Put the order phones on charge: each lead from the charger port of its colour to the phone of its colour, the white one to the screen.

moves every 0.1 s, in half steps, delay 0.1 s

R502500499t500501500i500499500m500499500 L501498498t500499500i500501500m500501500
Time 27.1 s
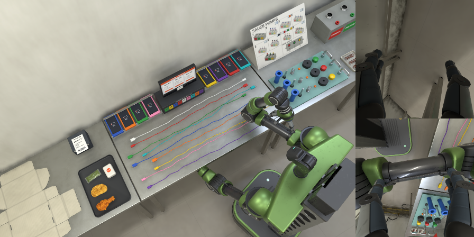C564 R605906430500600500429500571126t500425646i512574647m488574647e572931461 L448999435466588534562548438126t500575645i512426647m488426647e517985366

R502492501497500495500t500509500i500491500m500491500 L499506489501494502500t500491500i500509500m500509500
R502478501491502487500t500512500i500488500m500488500 L497520474500488506500t500488500i500512500m500512500
R502462501483502479500t500511500i500489500m500489500 L495536453501476511500t500489500i500511500m500511500
R502450501479504471500t500510499i500490499m500490499 L494546434502468515500t500489500i500511500m500511500
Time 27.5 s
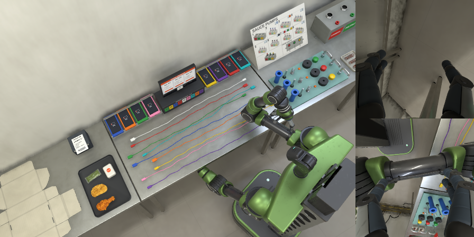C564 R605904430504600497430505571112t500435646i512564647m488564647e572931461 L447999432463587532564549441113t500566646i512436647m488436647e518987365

R506442502476504466500t500511500i500489500m500489500 L492544419503462518500t500489500i500511500m500511500
R510438501475504462500t500511500i500489500m500489500 L492540410503458519500t500489500i500511500m500511500
R516436496475504462500t500512500i500488500m500488500 L493532407501456519500t500489500i500511500m500511500
R519436493476504460500t500511500i500489500m500489500 L497524406501456517500t500489500i500511500m500511500
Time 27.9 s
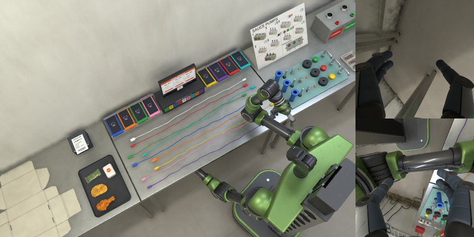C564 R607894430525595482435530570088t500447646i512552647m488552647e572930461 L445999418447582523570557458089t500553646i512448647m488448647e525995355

R522434489476504460500t500511500i500489500m500489500 L500516402501458517500t500489500i500511500m500511500
R524432490476504460500t500511500i500488500m500488500 L504512399503458518500t500489500i500511500m500511500
R524428490478504459500t500512500i500488500m500488500 L508506398503458518500t500489500i500512500m500512500
R523426492478504459500t500512500i500488500m500488500 L510498397503456518500t500488500i500512500m500512500
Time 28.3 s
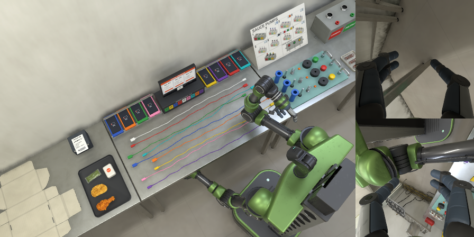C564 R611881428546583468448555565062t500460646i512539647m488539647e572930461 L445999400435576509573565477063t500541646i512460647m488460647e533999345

R521422493480502459500t500512500i500488500m500488500 L513492396503456518500t500488500i500512500m500512500
R520420495480500459500t500513500i500488500m500488500 L514486398503458518500t500487500i500513500m500513500
R518418495478500459500t500512500i500488500m500488500 L514478400505458518500t500488500i500513500m500513500
R518418497479500457500t500513496i500490497m500490497 L514472406505458518500t500492498i500506499m500506499
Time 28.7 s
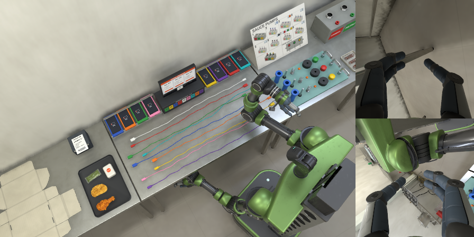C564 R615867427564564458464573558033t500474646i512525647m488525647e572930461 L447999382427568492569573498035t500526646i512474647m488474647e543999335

R515416500479498457500t500504500i500496500m500496500 L513466410505458520500t500478491i500517494m500517494
R511414505481496457500t500511496i500491497m500491497 L511462416507458521500t500493497i500506498m500506498
R508412508481496457500t500521491i500483494m500483494 L510456420509460521500t500484494i500514496m500514496
R505412512481494457500t500504499i500497499m500497499 L509452424509460521500t500507504i500495502m500495502
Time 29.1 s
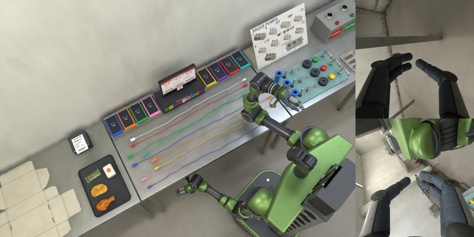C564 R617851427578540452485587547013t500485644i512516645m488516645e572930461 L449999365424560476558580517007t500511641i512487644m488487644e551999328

R502414515481494457500t500491503i500505502m500505502 L510450428509460521500t500509505i500494503m500494503
R499414518481492457500t500485506 L510450428511460522500t500512505
R493414523481492457500 L510450428511460522500
R489416526480490459500i500503501m500503501 L514450429511460522500
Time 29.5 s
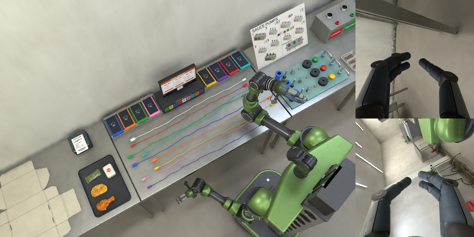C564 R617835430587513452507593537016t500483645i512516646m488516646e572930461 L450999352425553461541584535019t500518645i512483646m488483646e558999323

R486418529478490459500 L515448432511460522500
R481420532478490461500 L517448434512460522500
R477422537476490460500 L516448436512462524500
R472422540475490462500 L517448440514462525500
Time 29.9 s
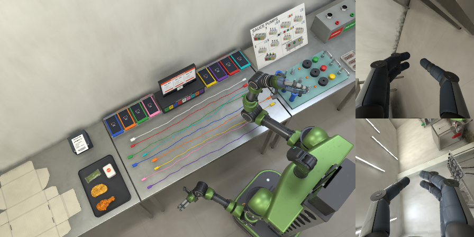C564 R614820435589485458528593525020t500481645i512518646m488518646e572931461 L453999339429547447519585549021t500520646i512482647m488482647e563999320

R468426541473490461500 L517446447514462525500
R463430542473492463500 L515444452516464525500
R460436545471492463500 L513442460518466526500
R458440546470494465500 L513442468518468526500
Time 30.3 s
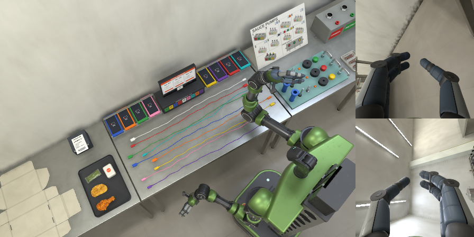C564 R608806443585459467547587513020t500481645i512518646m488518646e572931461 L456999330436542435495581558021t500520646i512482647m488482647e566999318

R455444550468496466500 L511440476520468526500
R450448550468498466500 L507440481522470527500
R448454552468498466500 L504440485523470527500
R446460553468498466500 L503440488523472529500
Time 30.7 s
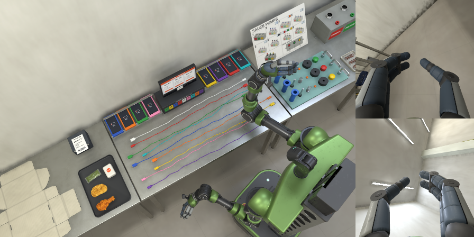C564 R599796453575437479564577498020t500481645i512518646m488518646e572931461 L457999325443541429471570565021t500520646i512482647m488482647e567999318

R445466555468498466500 L500440492525474530500
R444472557466496465500 L500440494525474530500
R444478559466496465500 L497440497527476528500
R441484560466494465500 L492438500527476528500
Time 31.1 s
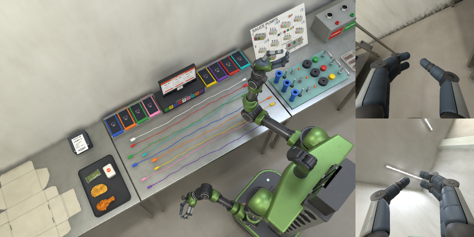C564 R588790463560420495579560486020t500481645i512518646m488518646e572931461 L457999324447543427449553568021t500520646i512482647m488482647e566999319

R441492562467494468500 L491446502524480525500
R442498565467492470500 L491456502519486520500
R451502557470492473500 L493472502513492514500
R460504545475494478500 L498484501
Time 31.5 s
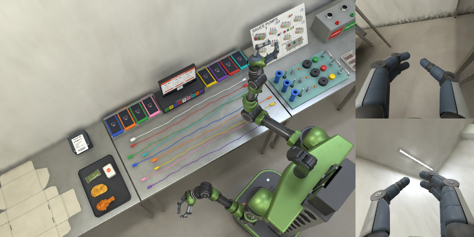C564 R577788475543411514589540479020t500481645i512518646m488518646e572931461 L456997324449546427435534567021t500520646i512482647m488482647e562999321

R475502528483496487500 L500494500501498502500
hold
R499500504497498497500
hold
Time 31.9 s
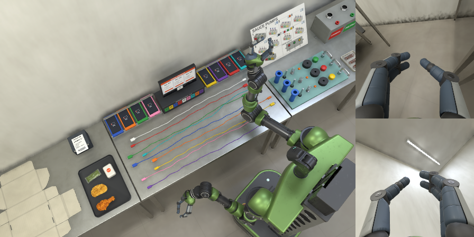C564 R573789481536410523592531477020t500481645i512518646m488518646e572930461 L455996324449546427433532567021t500520646i512482647m488482647e561999321

hold
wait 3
R505498497 L502498499
hold
hold
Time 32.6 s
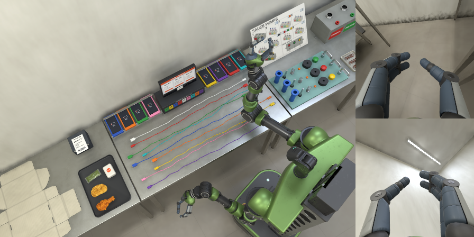C564 R573789481535409524593530478020t500481645i512518646m488518646e572931461 L456996324449546427433532567021t500520646i512482647m488482647e561999321

hold
R502498499
R502494499 L501496498
R502488499e500490500 L501488498e498490501
R502478499e500480500 L501476498e498478501
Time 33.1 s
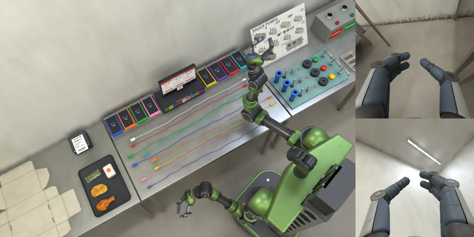C564 R573788481535409524593530478020t500481645i512518646m488518646e572930461 L456995324449546427433532567021t500520646i512482647m488482647e561999321

R502466499e500468500 L502464501e500464500
R503454497e500458500 L502454501e500454500
R503444497e500446500 L502444501e498448501
R502434499e498438499 L501436498e493446504
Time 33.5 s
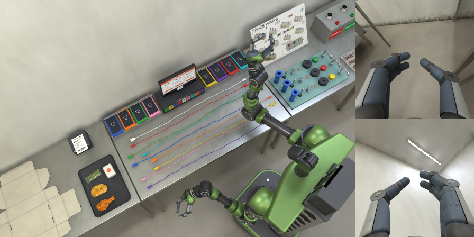C564 R573782481535409524593530478020t500481645i512518646m488518646e572925461 L456989324449546427433532567021t500520646i512482647m488482647e561999321

R502436499e499438502 L501436498e493448504
R502442499e500444500 L501440498e495450503
R502450499e500452500 L502448501e498450501
R502450499e500452500 L502450501e500450500
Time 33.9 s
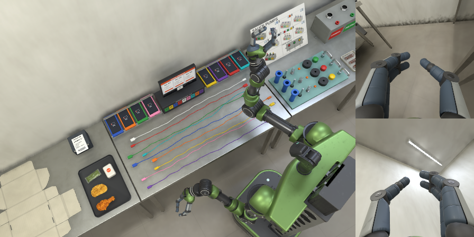C564 R573771481535409524593530478020t500481645i512518646m488518646e571914462 L456978324449546427433532567021t500520646i512482647m488482647e560996322

R504448499e500450500 L502448501e498450499
R505448497e500452500 L501450498e500450500
R505452497e500454500 L501452498e500450500
R502450499e500454500 L501450498e500450500
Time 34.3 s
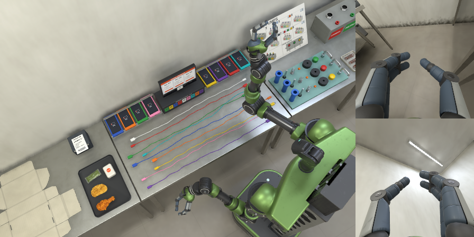C564 R573762481535409524593530478020t500481645i512518646m488518646e572905462 L456969324449546427433532567021t500520646i512482647m488482647e560987322

R502448499e500450500 L502446501e498450501
R502448499e500452500 L502448501e498450501
R502450499e500452500 L502448501e498450501
R502450499e500452500 L501450498e498450499
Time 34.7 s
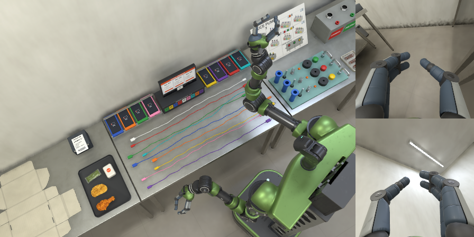C564 R573753481535409524593530478020t500481645i512518646m488518646e572896462 L456960324449546427433532567021t500520646i512482647m488482647e560978322

R502450499e500452500 L501448498e500450500
R503450497e500452500 L501450498e500450500
R503450497e500452500 L502450499e500450500
R502450499e500452500 L502452499e500450500
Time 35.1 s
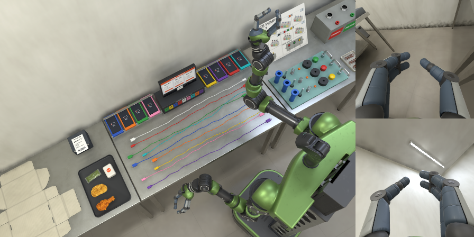C564 R573745481535409524593530478020t500481645i512518646m488518646e572887462 L455951324449546427433532567021t500520646i512482647m488482647e560969322

R504450499e500454500 L502452501e500450500
R504450499e500452500 L502450501e500450500
R504454499e500456500 L502452501e500450500
R502462499e501464498 L501460498e505450497
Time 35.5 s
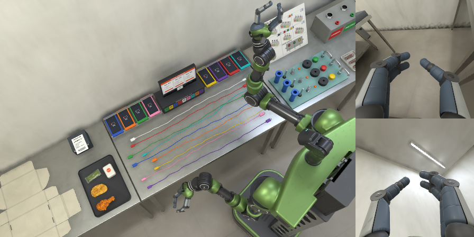C564 R573736481535409524593530478020t500481645i512518646m488518646e572879462 L456943324449546427433532567021t500520646i512482647m488482647e560960322

R502472499 L501472498e505462497
hold
hold
hold
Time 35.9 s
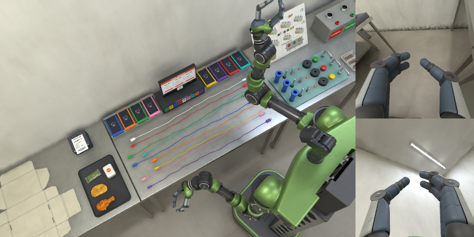C564 R573732481535409524593530478020t500481645i512518646m488518646e572874461 L456939324449546427433532567021t500520646i512482647m488482647e561953321

R489514516494498498500 L490498520500502500500
R478532535487496494500 L480502542501506498500
R463556558480492490500 L466504569501510498500
R455570572474490489500 L457506588501512496500
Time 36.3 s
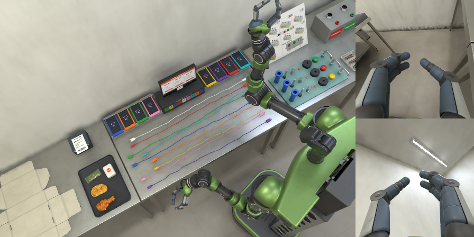C564 R570735485533410528594527478020t500481645i512518646m488518646e572875461 L453939329448547428435533568021t500520646i512482647m488482647e559953322

R451582580470490487500 L455504602503514497500
R452586580470490489500 L458502606503514497500
R455590577468490489500 L463500608502514499500
R458594573467492491500 L469498610501514498500
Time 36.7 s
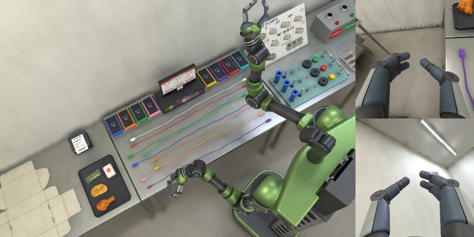C564 R561750499524414545596517480020t500481645i512518646m488518646e574884461 L445940347444548433441533574021t500520646i512482647m488482647e549952329

R461598570467492491500 L472494613501514498500
R464602569469494491500 L478492614501514496500
R468604568469494493500 L483492614501514496500
R471608565467494493500 L488490609501514496500
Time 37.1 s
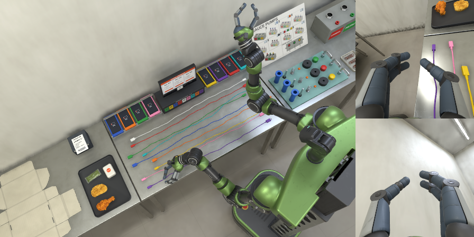C564 R553768513517424562598508482020t500481645i512518646m488518646e577894459 L440940367439549438448534578021t500520646i512482647m488482647e541949338

R477610560467496493500 L493490590501512498500
R480612557466496495500 L498490566501508498500
R483614553468498495500 L500494535
R486616550466498495500 L500496515
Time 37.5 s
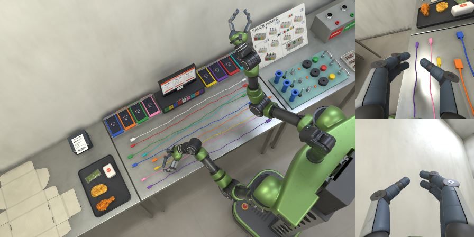C564 R549788524513437577599500484020t500481645i512518646m488518646e581903457 L439939383436550441453535581021t500520646i512482647m488482647e536946347

R489618547466500495500
R492618542466500497500
R495622538468502497500
R500624535468502497500
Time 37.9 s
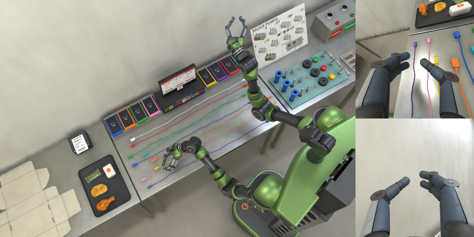C564 R546810533511454588599494485020t500481645i512518646m488518646e585911454 L439938384436550442453535581021t500520646i512482647m488482647e536945348

R503624532468504497500
R506624529468504497500
R510626524467506499500
R513626520467506499500
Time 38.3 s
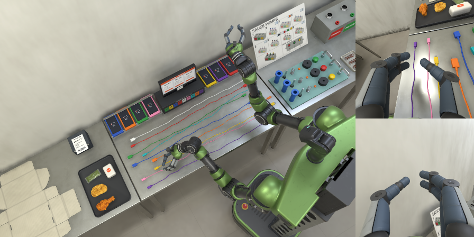C564 R547833539512472595598490484020t500481645i512518646m488518646e589919451 L439938384436550442453535581021t500520646i512482647m488482647e536945348

R518626518467508499500
R521626514467508499500
R524628509467510499500
R528626504467510499500
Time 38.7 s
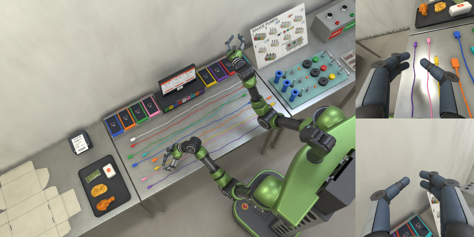C564 R550856543516491598597486482020t500481645i512518646m488518646e594926447 L439938384436550442453535581021t500520646i512482647m488482647e536945348

R529626500469510500500
R533624495469512498500
R536624491469514498500
R539622488469514500500
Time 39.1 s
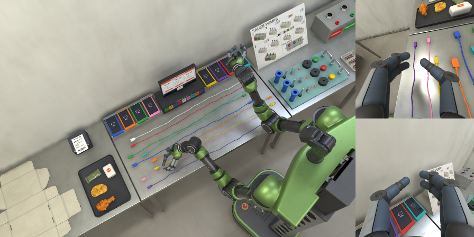C564 R555880543523509597596481479020t500481645i512518646m488518646e600932442 L439938384436550442453535581021t500520646i512482647m488482647e536945348

R542622483469516500500
R545620480471516500500
R549618474471518498500
R550616470471518498500
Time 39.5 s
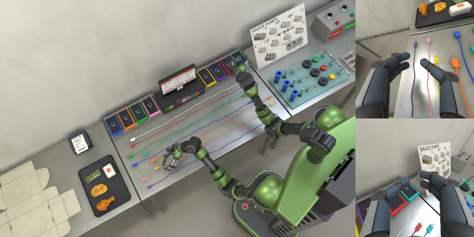C564 R562902540532527591594477474020t500481645i512518646m488518646e605938436 L439938384436550442453535581021t500520646i512482647m488482647e536945348

R553614467471520498500
R554612463471520498500
R558608458473522499500
R558602456474522497500
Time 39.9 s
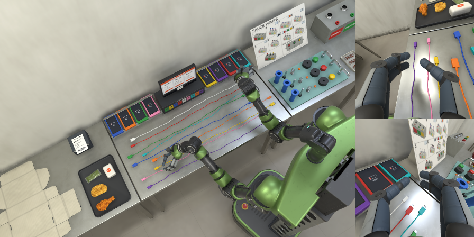C564 R572923534542541581590471468020t500481645i512518646m488518646e611943431 L439938384436550442453535581021t500520646i512482647m488482647e536945348

R551584460478518498500
R538564469484514498500
R522536481492508500500
hold
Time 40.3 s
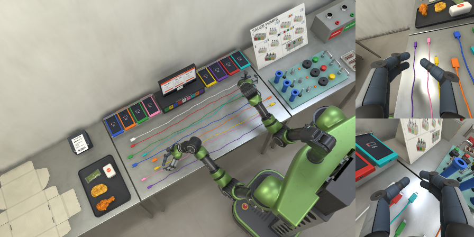C564 R580938527551550570586465463020t500481645i512518646m488518646e617946425 L439938384436550442453535581021t500520646i512482647m488482647e536945348

hold
hold
hold
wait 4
B502503498
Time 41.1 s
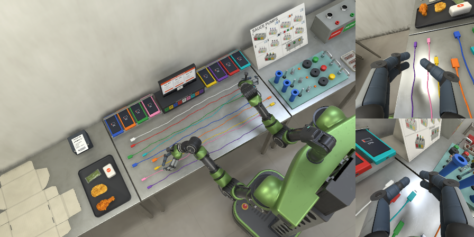C564 R581939527551550569586465462020t500481645i512518646m488518646e617947425 L439938384436550442453535581021t500520646i512482647m488482647e536945348

B506510492
B513520484
B519531477
B525540470
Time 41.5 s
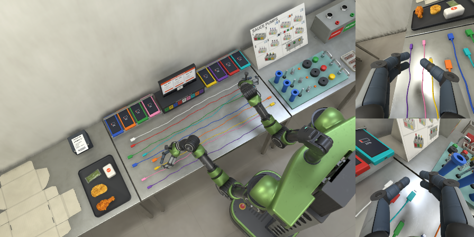C564 R581939527553551568584465459020t500481645i512518646m488518646e614947424 L434938388434550444456535583021t500520646i512482647m488482647e531945349

R495498496 B530547465
B533551461
B535552459
B535552459
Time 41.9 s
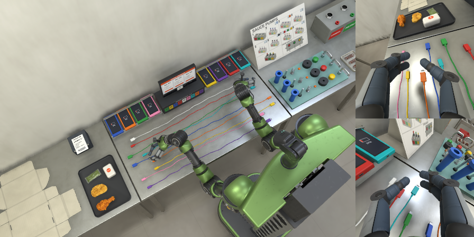C564 R575939524561550562579465450020t500481645i512518646m488518646e599947419 L415939403429550451466535587021t500520646i512482647m488482647e509945353

B533550461
B529545464
B525538470
B519530476
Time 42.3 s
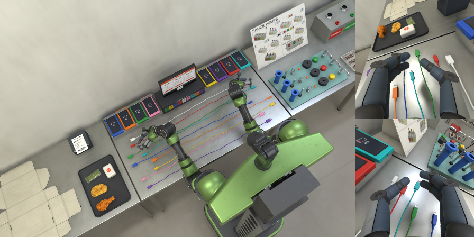C564 R571939523568550554573465441020t500481645i512518646m488518646e583947415 L397939421424551460476535590021t500520646i512482647m488482647e485945361

B513521484
B506510492
hold
hold
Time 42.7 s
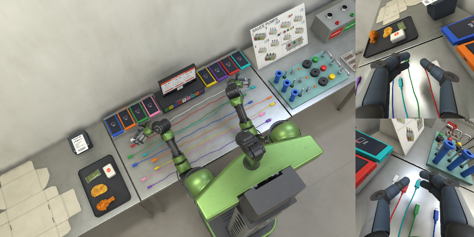C564 R570939523570550551571465439020t500481645i512518646m488518646e575947415 L392939428422551463479535591021t500520646i512482647m488482647e475945365

hold
hold
hold
hold
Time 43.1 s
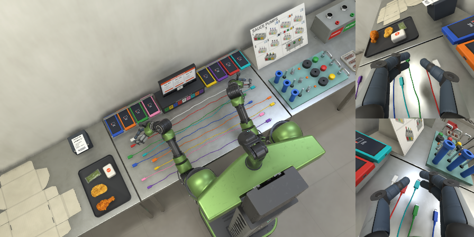C564 R571939523570550551571465439020t500481645i512518646m488518646e576947415 L393938428422550463479535591021t500520646i512482647m488482647e475945365

hold
hold
hold
hold
R493514519 L493516517
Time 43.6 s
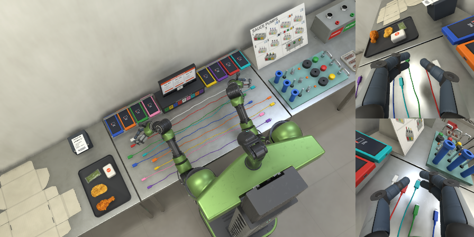C564 R570939523570550551571465439020t500481645i512518646m488518646e575947415 L393938428422550463479535591021t500520646i512482647m488482647e475945365

R485532537 L488536536
R478552556 L481556553
R476564562500498500500 L480568557
R477570552 L480572548
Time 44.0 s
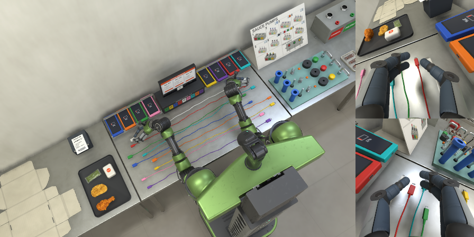C564 R568945530570550551570465438020t500481645i512518646m488518646e574945417 L390945434422550462479536591021t500520646i512482647m488482647e474944367

R481566536 L484568533
R493552510 L496550507
R505536489 L509532484
R518518466 L522516460
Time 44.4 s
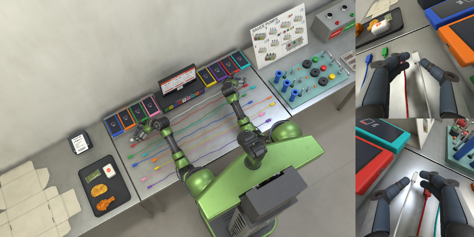C564 R565956536569550552571465439020t500481645i512518646m488518646e573944420 L388956439422550462479536591021t500520646i512482647m488482647e473943370

R526504451 L528502452
R523486457499506502500 L521486462502492501500
R514474473499512502500 L508472486504484501500
R502474494502522501500 L496472507506474502500
